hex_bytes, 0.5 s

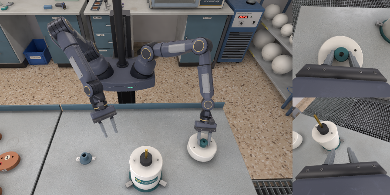R -159 776 514, 34 74 -58, -87 0 -50, 40. L 336 956 570, -5 78 -63, -100 0 8, 44. Base. Camera 1043, 1 72 69, 100 -1 0

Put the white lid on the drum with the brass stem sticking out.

7FD8047FA800800800A36C54A934F67778098B7B1F800800800
